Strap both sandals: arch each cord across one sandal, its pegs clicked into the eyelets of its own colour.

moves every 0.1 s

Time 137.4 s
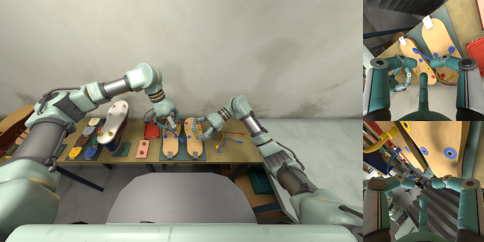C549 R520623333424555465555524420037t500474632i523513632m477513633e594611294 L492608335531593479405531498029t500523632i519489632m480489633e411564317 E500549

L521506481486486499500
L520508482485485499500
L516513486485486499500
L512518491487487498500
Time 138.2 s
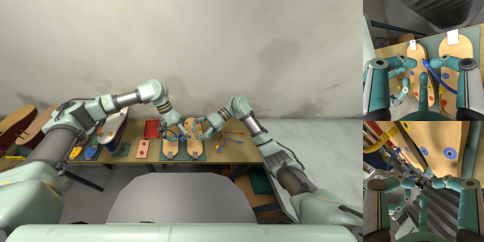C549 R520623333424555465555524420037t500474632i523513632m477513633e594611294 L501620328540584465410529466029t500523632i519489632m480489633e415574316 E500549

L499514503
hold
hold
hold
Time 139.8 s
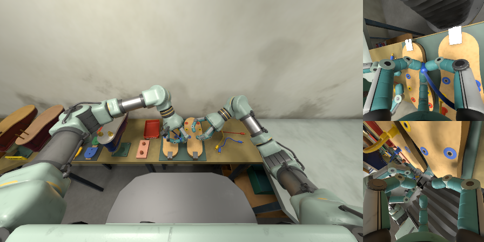C549 R520623333424555465555524420037t500474632i523513632m477513633e594611294 L503626328539585464410527466008t500512631i511494632m490494632e418577316 E500549

Lm520511481
Lt500486491
hold
Lt500487491
Li479511481
L499499499501500501500
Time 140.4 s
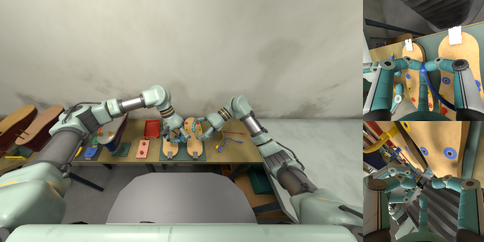C549 R520623333424555465555524420037t500474632i523513632m477513633e594611294 L503626328539585464410527466008t500511631i511494632m490494632e418577316 E500549

L498498503506502505500
L495498506511504509500
L494498510515506512500
L492498512516507513500
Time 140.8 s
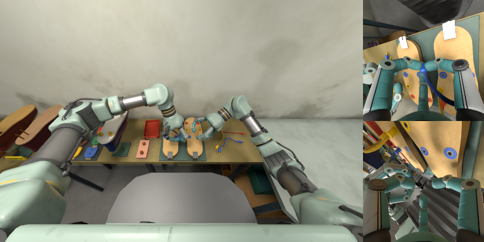C549 R520623333424555465555524420037t500474632i523513632m477513633e595611294 L501626331530591472406522472008t500511631i511494632m490494632e419573318 E500549

L492499513516507514500
L491500514516507514500
L492502514516507513500
L491504515516507513500
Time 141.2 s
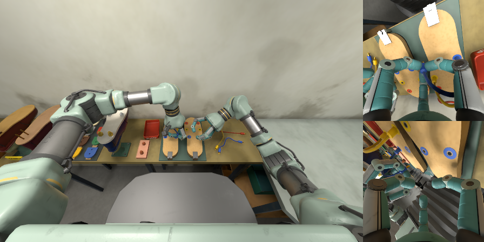C549 R520623333424555465555524420037t500474632i523513632m477513633e594611294 L498627337512599490402510484008t500511631i511494632m490494632e424566321 E500549

L492508513516507513500e514498504
L493510512515506512500
L495508507510504508500
Lt500485489i479512480m521512481
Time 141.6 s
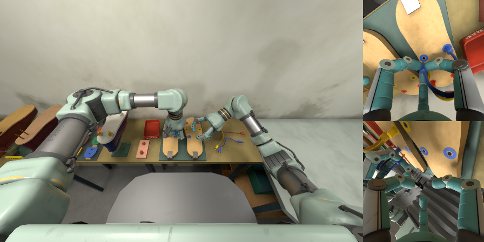C549 R520623333424555465555525420037t500474632i523513632m477513633e594611294 L495630342497600507400497493008t500511631i511494632m490494632e428565322 E500549

hold
hold
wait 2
L499499499
L498499499
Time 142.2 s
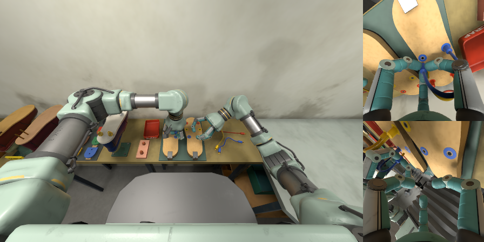C549 R520623333424555465555525420037t500474632i523513632m477513633e594611294 L495630342496600508400497493007t500511631i511494632m490494632e428565322 E500549

hold
hold
hold
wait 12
L499504500499500499500
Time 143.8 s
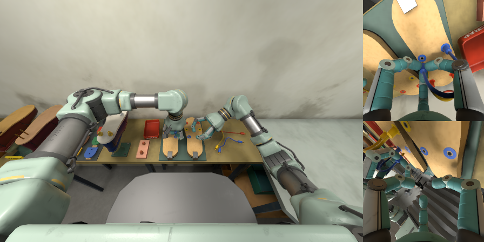C549 R520623333424555465555525420037t500474632i523513632m477513633e594611294 L494630342496600508400497493007t500511631i511494632m490494632e428565322 E500549

L499508500497500498500
L499511500
L500509499
L500509499
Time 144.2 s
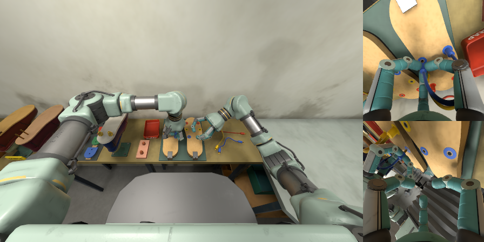C549 R520623333424555465555525420037t500474632i523513632m477513633e594611294 L494634342498600505400498493007t500511631i511494632m490494632e428568322 E500549

L499508499
L499505499
hold
hold
